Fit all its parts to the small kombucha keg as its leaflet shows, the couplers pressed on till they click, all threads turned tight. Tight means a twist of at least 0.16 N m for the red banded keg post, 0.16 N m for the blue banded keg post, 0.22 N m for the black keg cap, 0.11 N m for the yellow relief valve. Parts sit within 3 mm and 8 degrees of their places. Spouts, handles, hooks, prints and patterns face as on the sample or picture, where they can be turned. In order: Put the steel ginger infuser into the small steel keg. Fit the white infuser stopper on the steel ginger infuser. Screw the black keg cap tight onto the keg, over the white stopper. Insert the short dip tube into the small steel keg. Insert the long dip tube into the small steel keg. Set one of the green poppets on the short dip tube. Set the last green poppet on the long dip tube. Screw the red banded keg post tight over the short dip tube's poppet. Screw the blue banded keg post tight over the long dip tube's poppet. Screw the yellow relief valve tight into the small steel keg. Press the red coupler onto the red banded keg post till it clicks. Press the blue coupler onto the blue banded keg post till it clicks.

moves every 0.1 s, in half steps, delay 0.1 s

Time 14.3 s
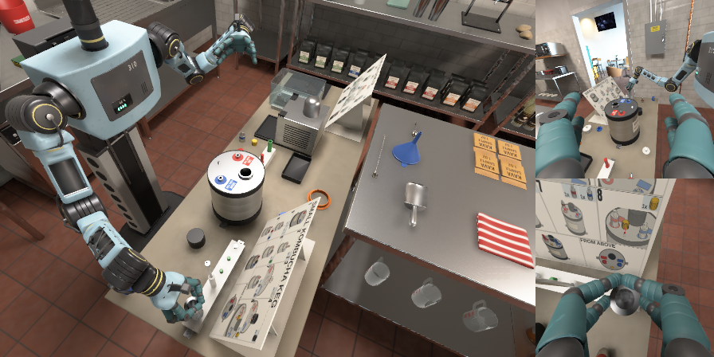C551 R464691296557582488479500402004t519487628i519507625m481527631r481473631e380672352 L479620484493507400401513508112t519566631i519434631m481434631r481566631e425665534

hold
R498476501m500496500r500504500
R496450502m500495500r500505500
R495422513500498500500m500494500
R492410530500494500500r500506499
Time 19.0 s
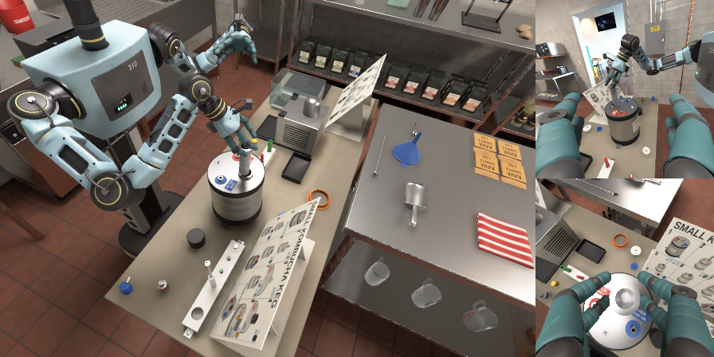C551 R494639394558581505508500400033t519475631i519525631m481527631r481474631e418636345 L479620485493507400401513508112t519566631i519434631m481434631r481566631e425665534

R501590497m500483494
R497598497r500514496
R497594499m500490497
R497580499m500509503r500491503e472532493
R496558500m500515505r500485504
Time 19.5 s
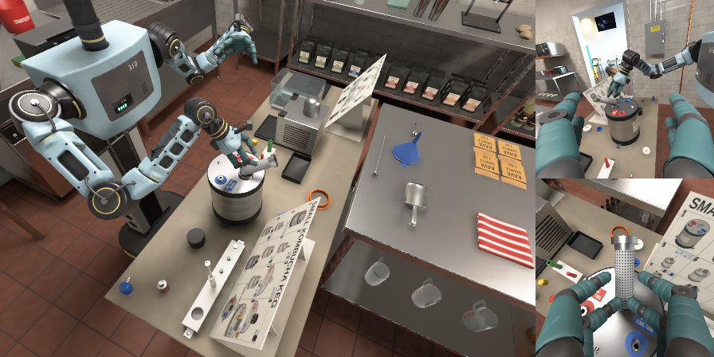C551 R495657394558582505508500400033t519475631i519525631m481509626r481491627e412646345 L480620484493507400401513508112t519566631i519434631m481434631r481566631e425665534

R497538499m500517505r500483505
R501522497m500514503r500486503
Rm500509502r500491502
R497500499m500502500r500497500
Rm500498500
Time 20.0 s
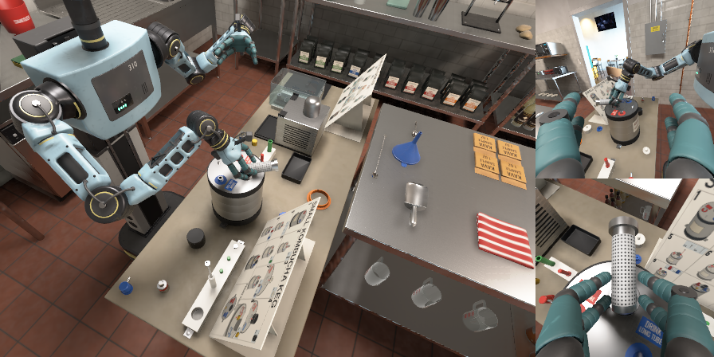C551 R495665394558582505508500400033t519475631i519525631m481528632r481473631e410648344 L480620484493507400401513508112t519566631i519434631m481434631r481566631e425665534

Rm500496499r500502500
Rr500503500
hold
hold
hold
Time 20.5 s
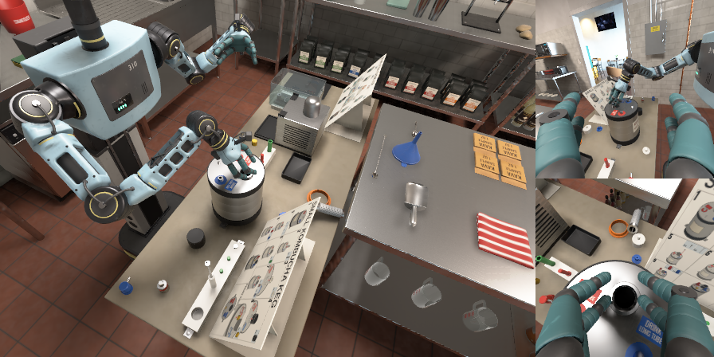C551 R495665394558582505508500400033t519475631i519525631m481526631r481473631e410648344 L480620484493507400401513508112t519566631i519434631m481434631r481566631e425665534

Rr500502499
hold
hold
hold
Rr500499500
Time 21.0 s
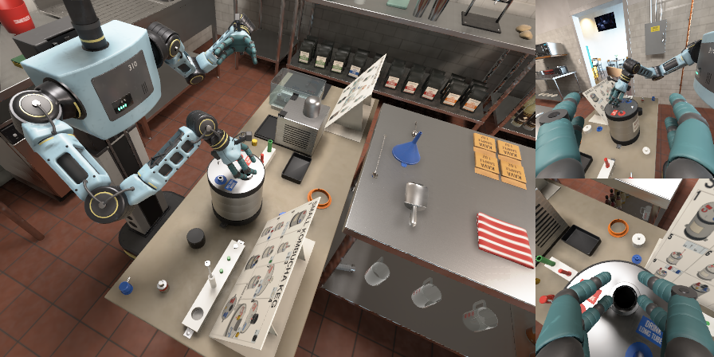C551 R495665394558582505508500400033t519475631i519525631m481526631r481475631e410648344 L480620484493507400401513508112t519566631i519434631m481434631r481566631e425665534

hold
hold
hold
hold
hold
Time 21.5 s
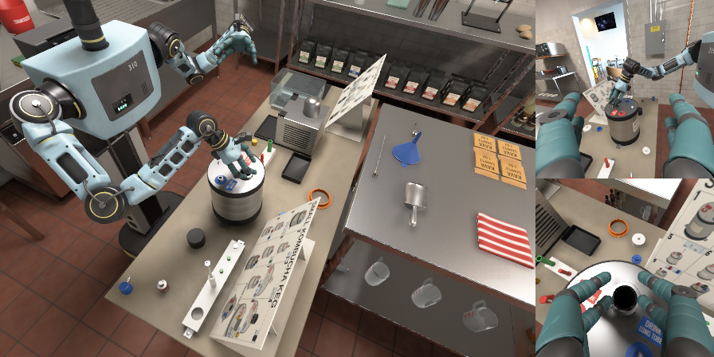C551 R495665394558582505508500400033t519475631i519525631m481525631r481475631e410648344 L480620484493507400401513508112t519566631i519434631m481434631r481566631e425665534

hold
hold
hold
hold
R497476499t500491500i500509500m500508500r500491500 L525514486
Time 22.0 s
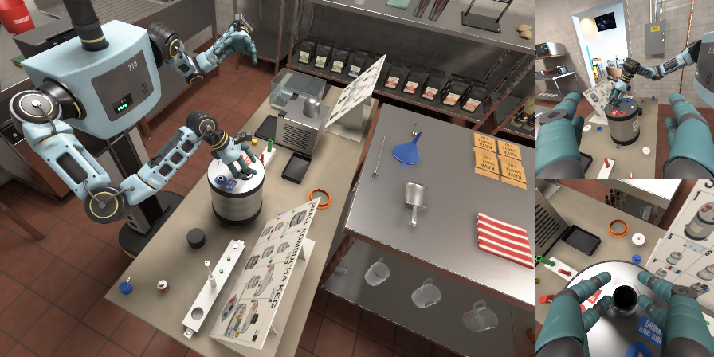C551 R495665394558582505508500400033t519475631i519525631m481525631r481475631e410648344 L480620484493507400401513508112t519566631i519434631m481434631r481566631e425665534

R497454497t500487500i500513500m500513500r500487500 L554530475
R490432487m500512500 L589546463
R478432473500502500500 L606552458503498501500
R457448445 L617552452510486507500
R434470420500504500500e444494440 L617548452518470511500e546472509
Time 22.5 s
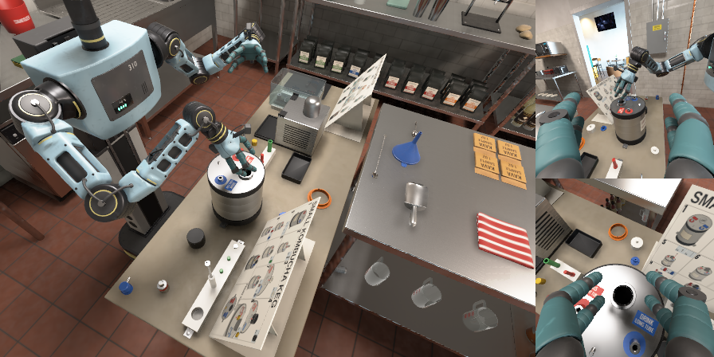C551 R494656392558581505508500400057t519463631i519536631m481537631r481463631e411645343 L492626479492507401401513509112t519566631i519434631m481434631r481566631e432664533

R419494401500504500500 L617542452529450520500
R414510395500504500500 L618538454535436523500
R415520396501504502500 L620534455537428527500
R419522401501504502500 L623532456534424526500
R432516415499504503500 L626526457530420526500
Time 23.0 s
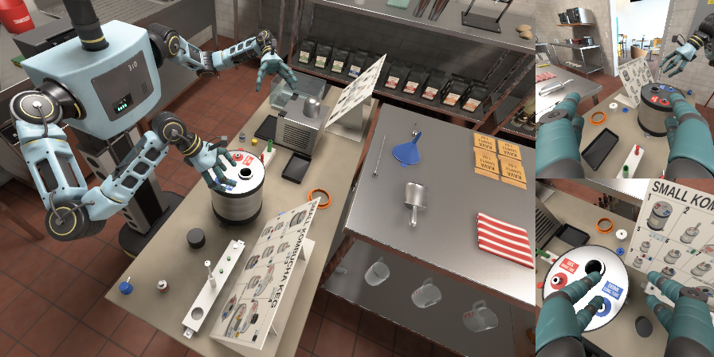C551 R478654373559581503506500400059t519462631i519537631m481538631r481462631e394646329 L519636469521527406403499478112t519566631i519434631m481434631r481566631e441657537

R444510431 L627522456526418523500e570418514
R465504457 L627516461524416518500e585432483
R481500478 L629512464522414514500e598466439
L633502467518412511500e603494395
L632494465517414508500e604504364
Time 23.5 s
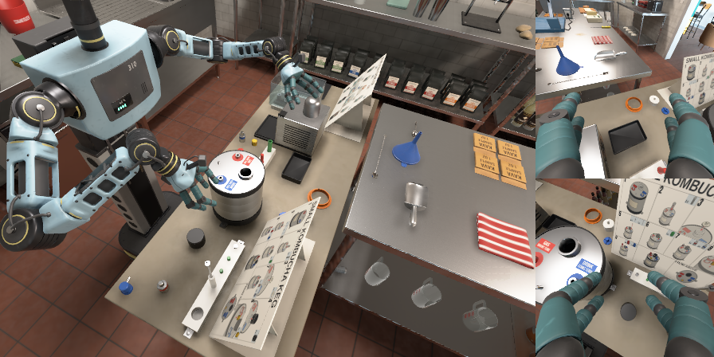C551 R468656360558582502504500400059t519462631i519537631m481538631r481462631e377644323 L547643461560551439432494427112t519566631i519434631m481434631r481566631e456643536

L613486468512424503500e589498364
L585482474511440499500e567490383
L550484484505460497500
L523488494
L506494499501492497500
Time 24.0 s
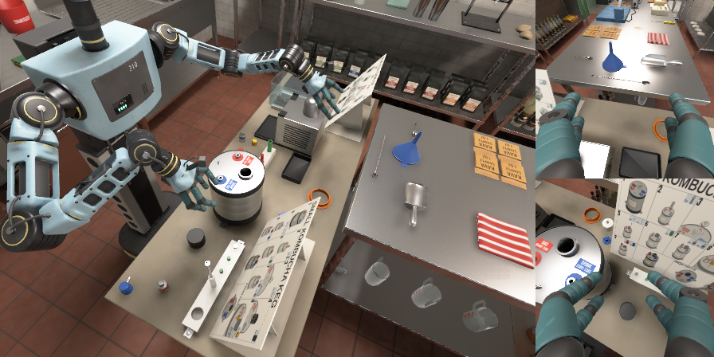C551 R468656360558582502504500400059t519462631i519537631m481538631r481462631e377644322 L571642456579558480475499403112t519566631i519434631m481434631r481566631e473642512

hold
hold
hold
hold
L497498499
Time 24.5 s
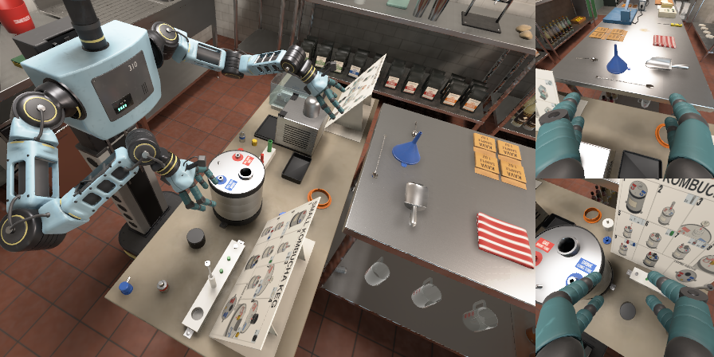C551 R468656360558582502504500400059t519462631i519537631m481538631r481462631e377644322 L572641456580557483479500402112t519566631i519434631m481434631r481566631e474642510

R499500503 L496496500
hold
L496496500
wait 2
L493494528500480500500e502486510
L492488559502460499500e503472525
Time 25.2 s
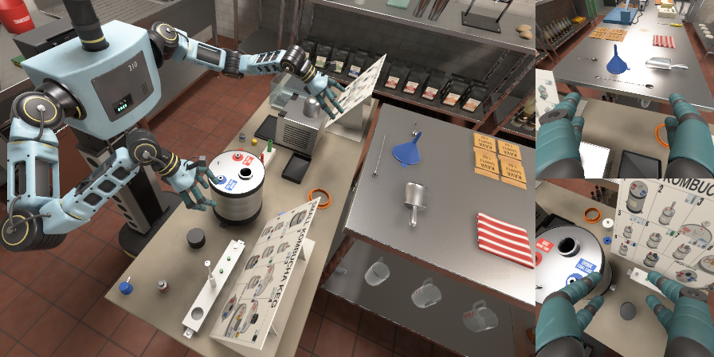C551 R468656360558582502504500400059t519462631i519537631m481538631r481462631e377644323 L572641456580557483479500402112t519566631i519434631m481434631r481566631e474642510

L489482591503440497500e505456535
L489480609504428494500e505450535
L488478618504424489500e506448528
L488480618504424485500e508444523
L490482602504434485500e508446516
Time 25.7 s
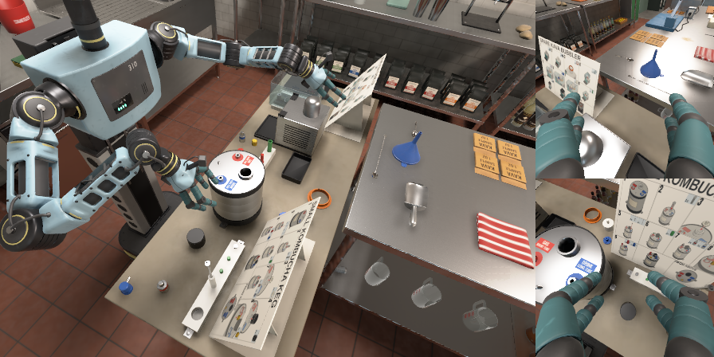C551 R468656360558582502504500400059t519462631i519537631m481538631r481462631e377644323 L570638474582555517519501402112t519566631i519434631m481434631r481566631e475634517

L490486579502446486500e509450509
L494490549502466490500e506464504
L495494527e506476499
hold
hold
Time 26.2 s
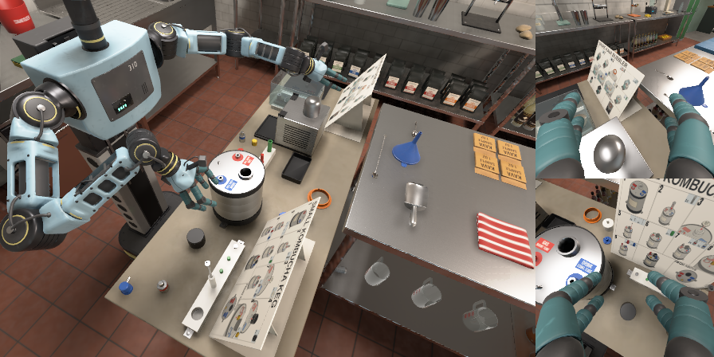C551 R468656360558582502504500400059t519462631i519537631m481538631r481462631e377644323 L569635490575547546552500415112t519566631i519434631m481434631r481566631e476624520

hold
L498498501500500500500
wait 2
B496499501
B489496503
B479492506
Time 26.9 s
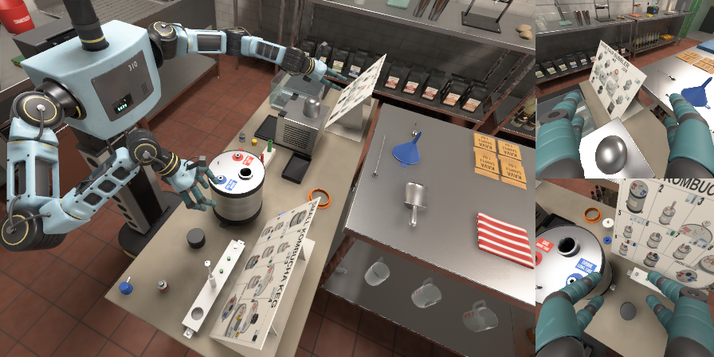C551 R468656360557582502504500400059t519462631i519537631m481538631r481462631e377644323 L568636491575547547553500415112t519566631i519434631m481434631r481566631e475624520

L489492501 B471489509
B463486512
B456484514
B449481516
B444479517
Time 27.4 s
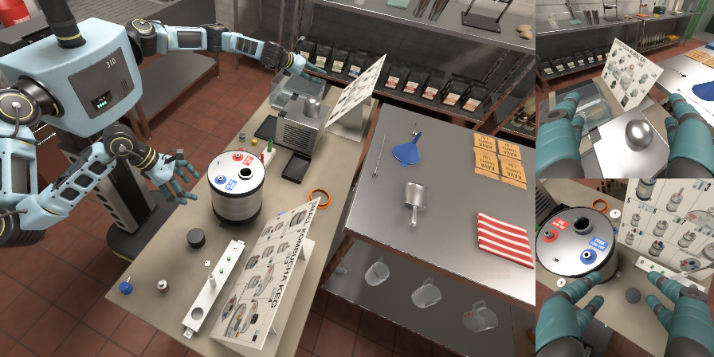C551 R452656365557582504508500400059t519462631i519537631m481538631r481462631e364644324 L547635500573547550556500417112t519566631i519434631m481434631r481566631e456624525

B440477518
B436476520
B432475521
B430474522
B430473521
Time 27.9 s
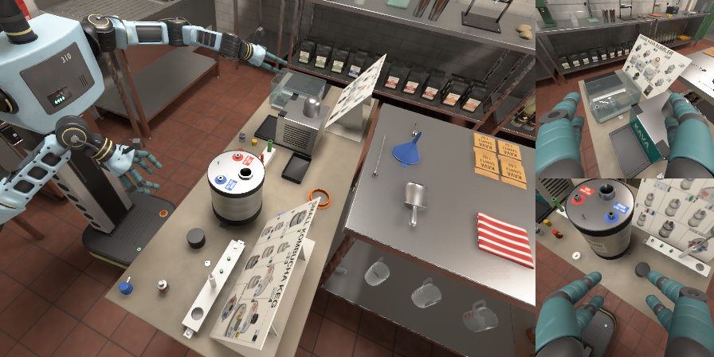C551 R423656373557582508515500401059t519462631i519537631m481538631r481462631e339644325 L508635514570547555562500421112t519566631i519434631m481434631r481566631e417624532

B431473522
B432474521
B435476520
B438477519
B443479518
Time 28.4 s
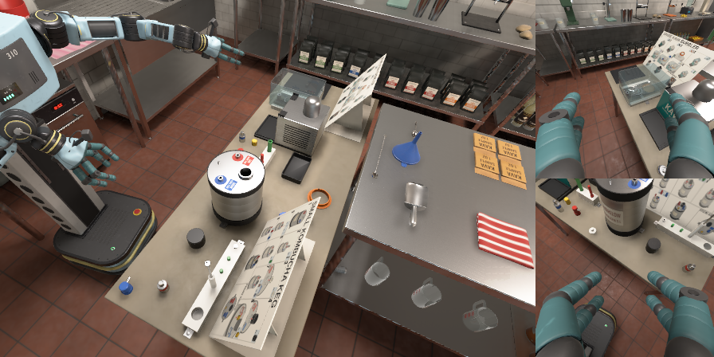C551 R391656378556582513522500402059t519462631i519537631m481538631r481462631e311644325 L466635525565547560567500426112t519566631i519434631m481434631r481566631e373624537

B448481516
B455483514
B462485512
B469488510
B477492507
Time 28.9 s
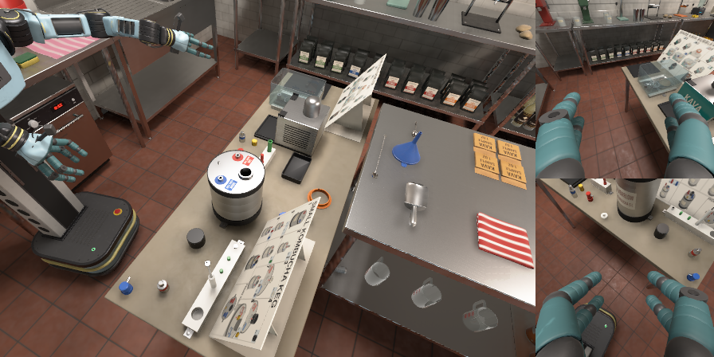C551 R368656381556582516527500404059t519462631i519537631m481538631r481462631e291644323 L436635531562547563571500430112t519566631i519434631m481434631r481566631e341624538

B486496504
hold
hold
hold
hold
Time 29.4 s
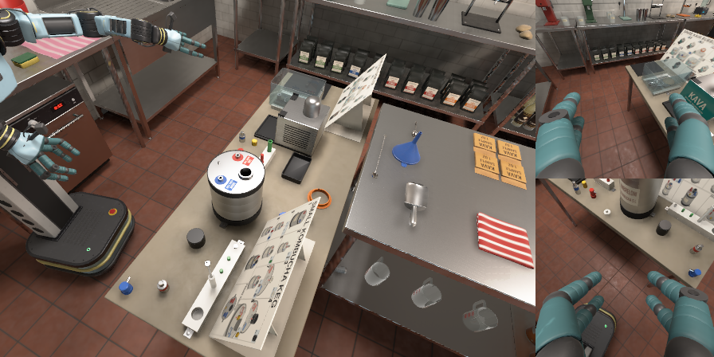C551 R365656381555582516528500404059t519462631i519537631m481538631r481462631e285644323 L430635533561547564572500431112t519566631i519434631m481434631r481566631e333624538

hold
hold
hold
hold
hold
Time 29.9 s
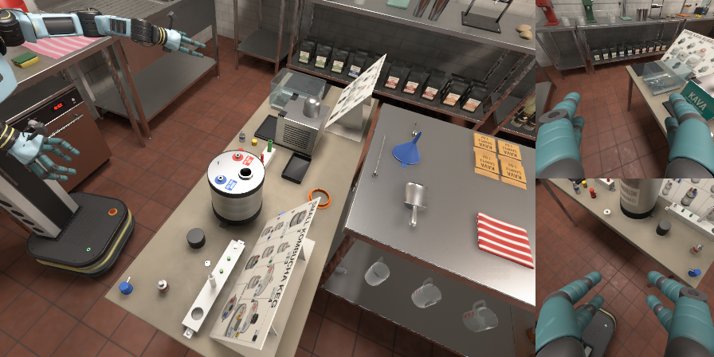C551 R364656381555582516528500404059t519462631i519537631m481538631r481462631e285644323 L430635533561547564572500431112t519566631i519434631m481434631r481566631e332624538

hold
hold
R500502500501500497500 L497502499500502500500
R515522500506504489500 L504526494499512507500e494494507
R535546495511508477500 L511556490496526515500e491494513
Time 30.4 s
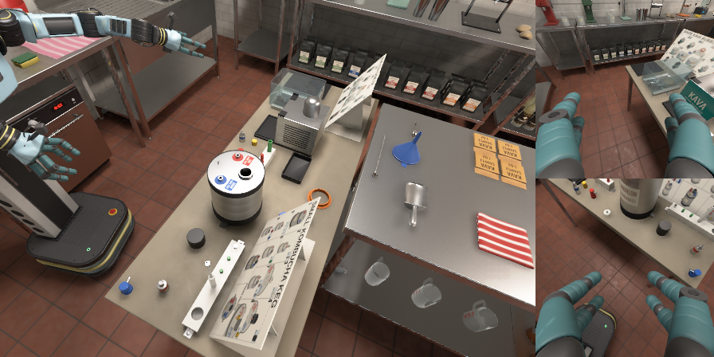C551 R364656381556581516528500404059t519462631i519537631m481538631r481462631e285644323 L430635533562547563571500430112t519566631i519434631m481434631r481566631e332624538

R555572481516518459500 L513592485491540524500
R562586462517526446500 L510618480485550529500
R554588444513532437500 L503634472479556530500
R536578435507532435500 L492636468474560525500
R513566439502526442500 L478636462467560520500
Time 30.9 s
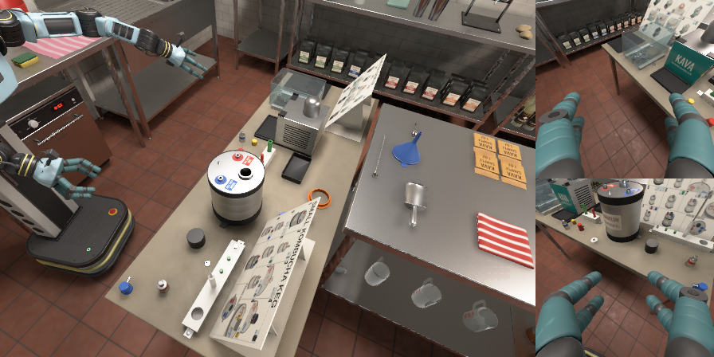C551 R377671375581557512513503401059t519462631i519538631m481538631r481462631e273652323 L433658528568563538546504411112t519566631i519434631m481434631r481566631e328625543

R495554452496518453500 L465634459463560515500
R487536471495510471500 L450628450457560507500
L441620444452560496500
L428604434451558479500
L421586429454552466500
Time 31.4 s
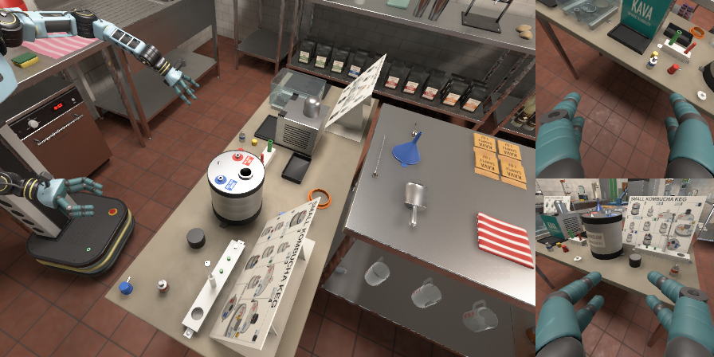C551 R377680367594535503503500400059t519462631i519538631m481538631r481462631e258660328 L425686516569571487503479402112t519566631i519434631m481434631r481566631e318629550

L423560434466538461500
L430540440478526462500
L436526444486518465500
L438522443488514466500
L433520445492510464500
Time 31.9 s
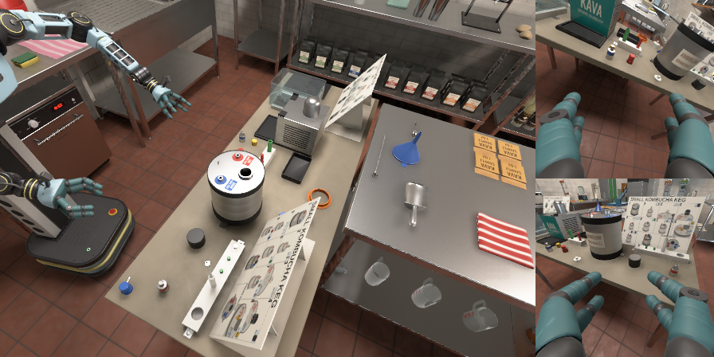C551 R377680367594535502503500400059t519462631i519538631m481538631r481462631e258660329 L411697502578545456472463412112t519566631i519434631m481434631r481566631e307635554

L425520447498504461500
L414520447504498461500
L397522449510490460500
L378522451518482458500
L364522459526472466500
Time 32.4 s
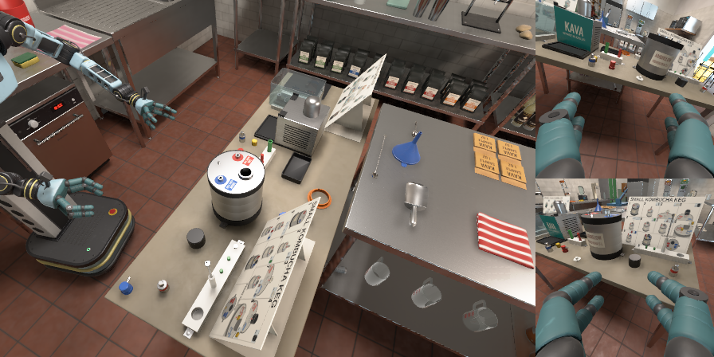C551 R377680367594535502503500400059t519462631i519538631m481538631r481462631e258660329 L393701490586523455462473412112t519566631i519434631m481434631r481566631e284659546

L365522474534464473500e310552337
L385518489533466485500e346518353
L413514498528472494500e393496389
R500500500 L450508501517482499500
hold
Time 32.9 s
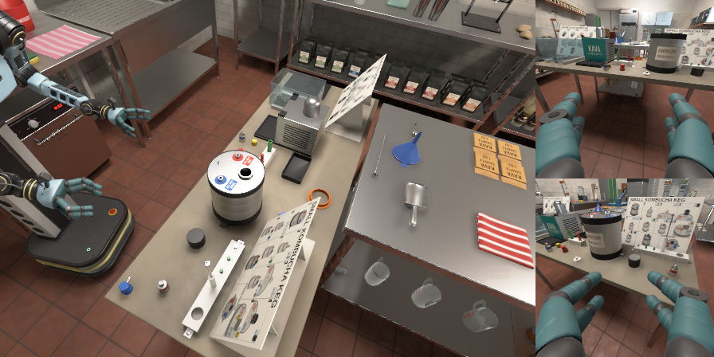C551 R377680366594534502503500400059t519462631i519538631m481538631r481462631e258660329 L369705487596517479479498402112t519566631i519434631m481434631r481566631e248669517

hold
hold
hold
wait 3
L499500503
hold
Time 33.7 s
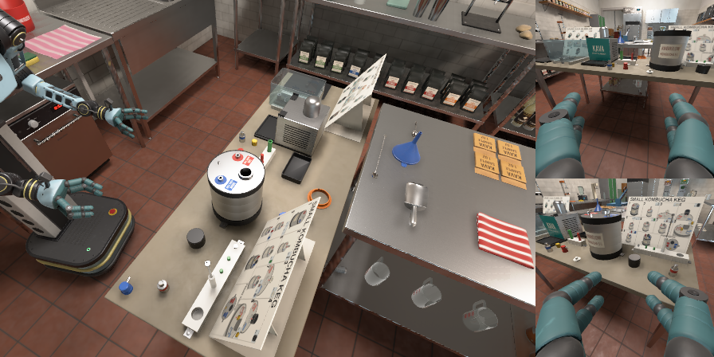C551 R377680366594534502502500400059t519462631i519538631m481538631r481462631e258660329 L368705487597517482482500402112t519566631i519434631m481434631r481566631e245669512

hold
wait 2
R498502501 L498504501
R498510501e502510499 L498512501e502512504
R498520501e501522497 L500522500e501522502
R498532501e501534497 L500532500e500536500
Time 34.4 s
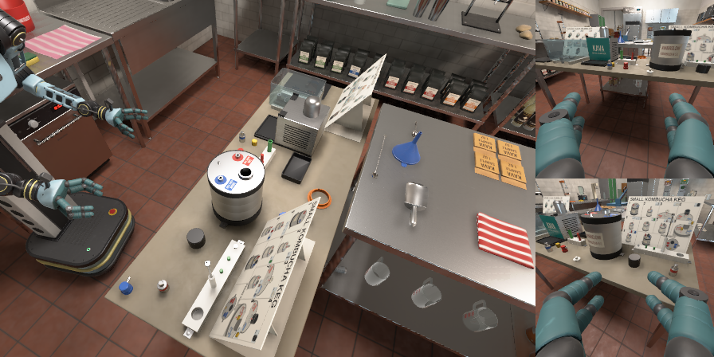C551 R377680366594534502502500400059t519462631i519538631m481538631r481462631e258661329 L368706487597517482482500402112t519566631i519434631m481434631r481566631e245669513

R498540501e502542499 L500540500e499544498
R498550501e500550500 L498550501e500550500
R498558501e499556503 L498558501e502554504
R498564501e498560505 L498564501e504556505
R498562501e498558505 L498562501e503556503
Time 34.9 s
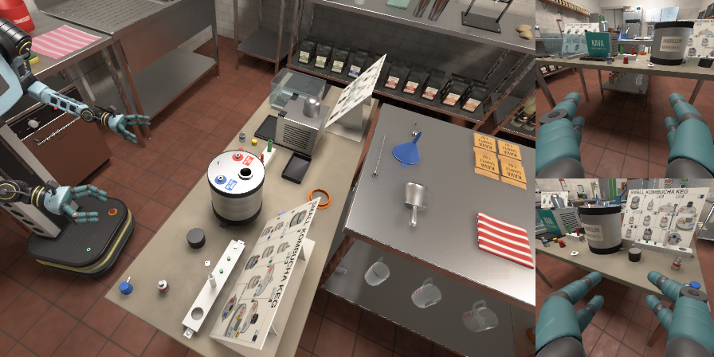C551 R377690366594535502502500400059t519462631i519538631m481538631r481462631e258670329 L368715487597517482482500402112t519566631i519434631m481434631r481566631e245678513

R498556501e499556503 L498558501e501554502
R498552501e500552500 L498552501e500552500
R498550501e500552500 L498550501e500552500
R498552501e500552500 L498552501e500552500
R498550501e500552500 L500550500e500552500
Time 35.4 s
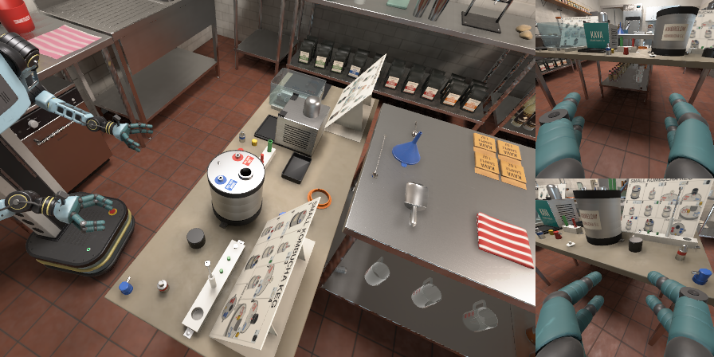C551 R377702366594534502502500400059t519462631i519538631m481538631r481462631e258682329 L368728487597517482482500402112t519566631i519434631m481434631r481566631e246690514

R498552501e500552500 L500552500e500552500
R498550501e500552500 L500550500e500552500
R500550500e502552499 L498550501e499552498
R500550500e500552500 L498552501e500552500
R498550501e500552500 L498550501e499552498
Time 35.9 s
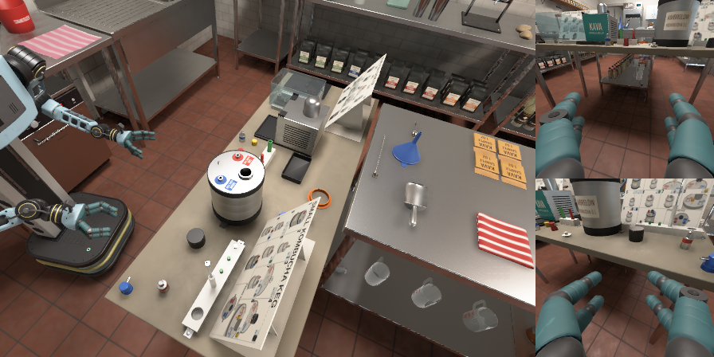C551 R377714366594534502502500400059t519462631i519538631m481538631r481462631e258693329 L368739487597517482482500402112t519566631i519434631m481434631r481566631e246701514

R498550501e500552500 L498550501e500552500
R499550503e500552500 L498550501e500552500
R498550501e502552499 L498550501e500552500
R498552501e500552500 L498552501e500554500
R498552501e500554500 L501554502e500554500
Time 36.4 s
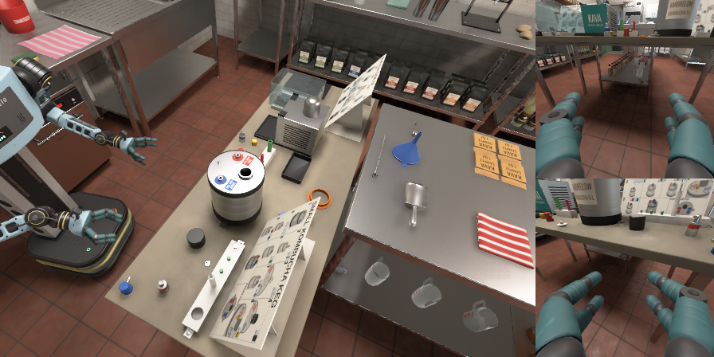C551 R377725366594534502502500400059t519462631i519538631m481538631r481462631e258704329 L368750487597517482482500402112t519566631i519434631m481434631r481566631e246712514

R498552501e500554500 L500554500e500554500
R500552500e500554500 L500552500e500554500
R500554500e500554500 L498552501e500554500
R500550500e502552499 L498552501e499552498
R498550501e500552500 L498552501e499552498
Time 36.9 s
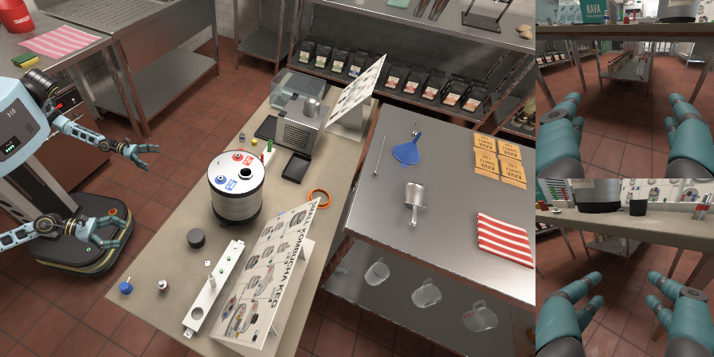C551 R377736366594534502502500400059t519462631i519538631m481538631r481462631e258716329 L368762487597517482482500402112t519566631i519434631m481434631r481566631e246724514

R498550501e500552500 L498552501e500552500
R498550501e500552500 L498550501e500552500
R498550501e500552500 L500550500e500552500
R498548501e501550497 L500548500e499552498
R498542501e503548497 L500542500e496552495
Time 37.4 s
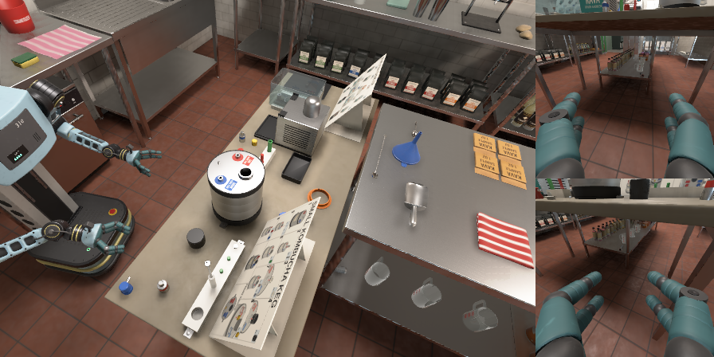C551 R377747366594534502502500400059t519462631i519538631m481538631r481462631e258727329 L368773487597517482482500402112t519566631i519434631m481434631r481566631e245735514

R498534501e504542494 L498534501e493544494
R500522500e503530497 L498524501e496532495
R500512500e502516499 Le497516499
Re500504500
hold
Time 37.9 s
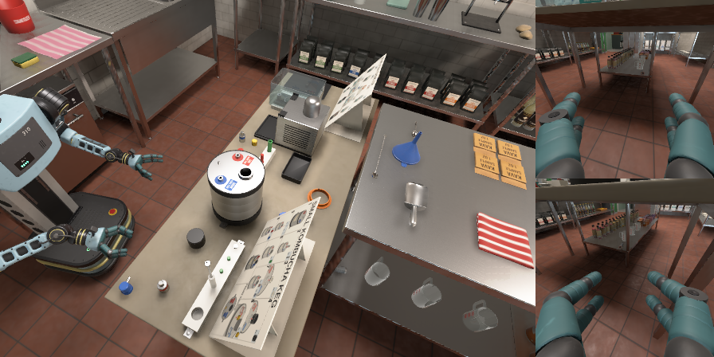C551 R377754366594534502502500400059t519462631i519538631m481538631r481462631e258735328 L368780487597517482482500402112t519566631i519434631m481434631r481566631e245744513

hold
hold
L518476487501506493500
L538450472501514484500
L556418454504520476500
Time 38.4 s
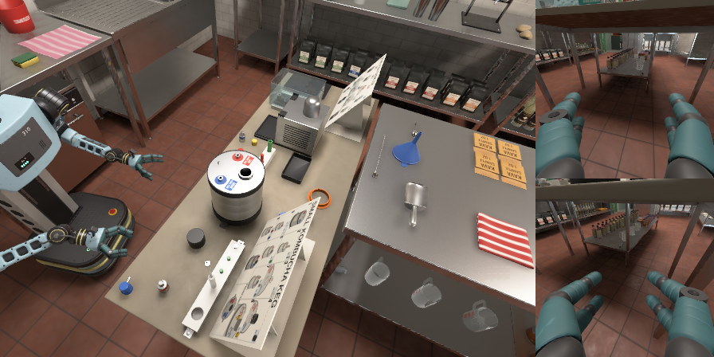C551 R377755366594534502503500400059t519462631i519538631m481538631r481462631e258735328 L369778486597516481480501402112t519566631i519434631m481434631r481566631e245744513

L560402444506524471500
L557390438507526468500
L553384438508528465500
L546382437510528465500
L539378438512528464500
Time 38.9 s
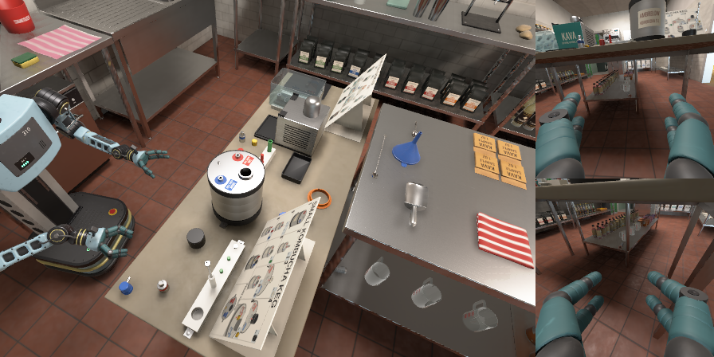C551 R377755366594535502502500400059t519462631i519538631m481538631r481462631e258735328 L382756473593496464464511407112t519566631i519434631m481434631r481566631e258748521

L531376437514528463500
L522376439514528463500
L513392448514524467500
L506412460512520473500
L502446475508512483500
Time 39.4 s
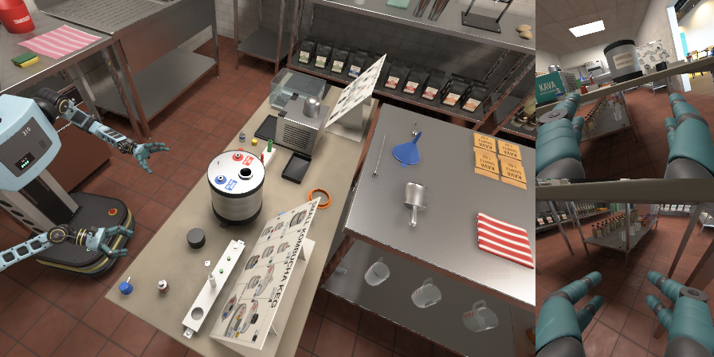C551 R377755366594535502502500400059t519462631i519538631m481538631r481462631e258735328 L387731460581478446453531417112t519566631i519434631m481434631r481566631e277747530

hold
L498492496
hold
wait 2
R498502501 L498502501
R498508501e500510500 L498508501e503508503
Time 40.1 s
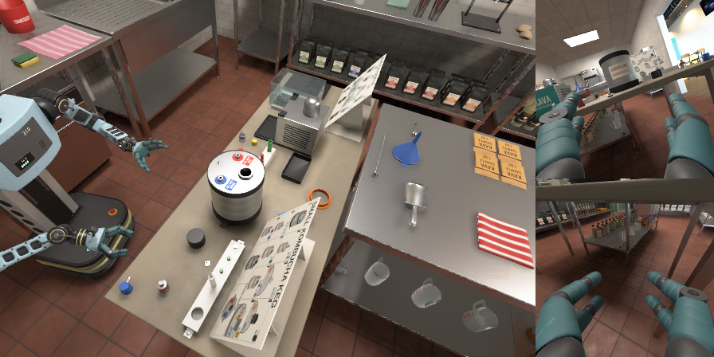C551 R377755366594535502502500400059t519462631i519538631m481538631r481462631e258735328 L387726458578475442452535420112t519566631i519434631m481434631r481566631e282745533

R498516501e500520500 L498516501e503516503
R498524501e502528499 L498526501e503528501
R500532500e502534499 L498532501e502536499
R500540500e502542499 L498540501e500542500
R500548500e500548500 L498548501e502548499
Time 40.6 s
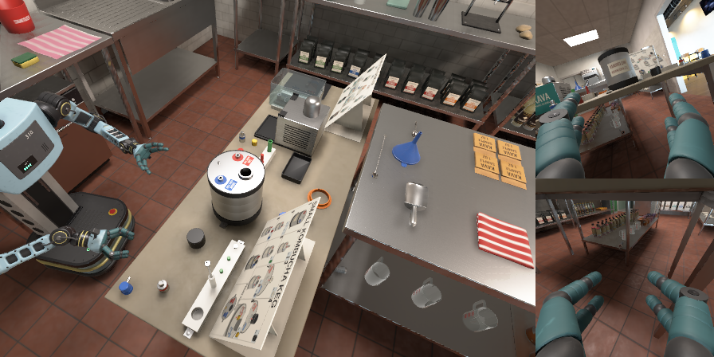C551 R377760366594535502502500400059t519462631i519538631m481538631r481462631e258739328 L387731458578475442452535420112t519566631i519434631m481434631r481566631e282749534

R498554501e499554503 L500556500e503550501
R498562501e498558505 L500562500e503552501
R498560501e497558503 L498560501e503552501
R498558501e499556503 L498558501e500554500
R498554501e500554500 L498556501e500554500
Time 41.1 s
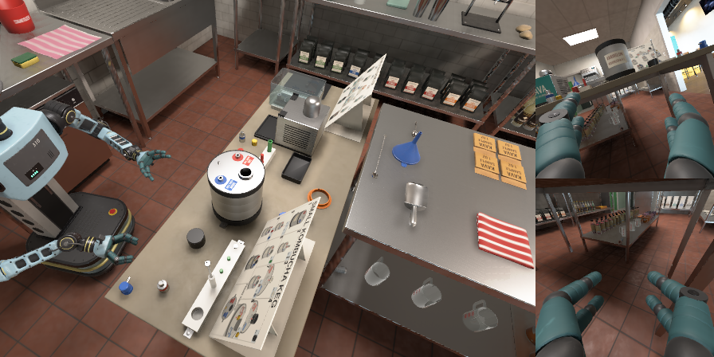C551 R377773366594534502502500400059t519462631i519538631m481538631r481462631e258753329 L387744458578475442452535420112t519566631i519434631m481434631r481566631e282761534

R498554501e500554500 L498552501e502554499
R500552500e500554500 L498552501e502554499
R500552500e500554500 L497550499e502554499
R500552500e500554500 L500554500e502554499
R498550501e500552500 L500550500e502554499
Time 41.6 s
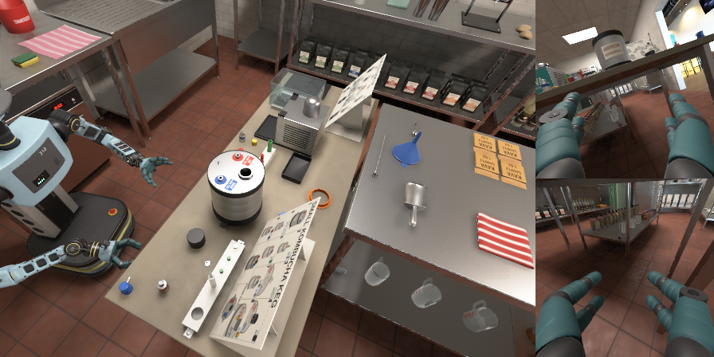C551 R377784366594534502503500400059t519462631i519538631m481538631r481462631e258762329 L387755458578475442452535420112t519566631i519434631m481434631r481566631e282771534

R498552501e500552500 L500552500e502552499
R498550501e500552500 L498550501e500552500
R498550501e500552500 L497550499e500552500
R498552501e500552500 L498552501e500552500
R499552498e500552500 L498552501e500552500
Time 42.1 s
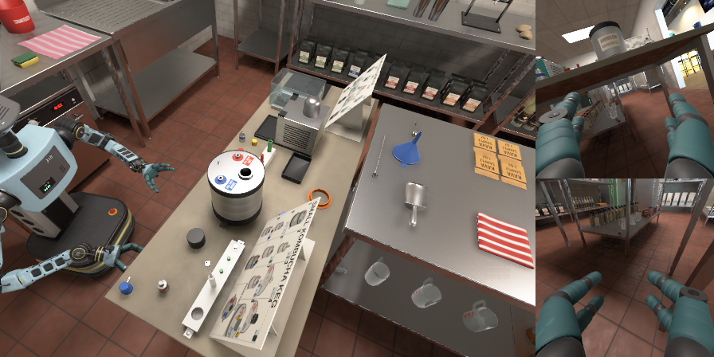C551 R377795367594534502502500400059t519462631i519538631m481538631r481462631e258774329 L387766458578475442452535420112t519566631i519434631m481434631r481566631e282782534

R499552498e500552500 L498552501e500552500
R500548500e500552500 L498550501e500554500
R498552501e500554500 L500552500e502554499
R498552501e500554500 L500552500e502554499
R498552501e500552500 L500550500e502554499
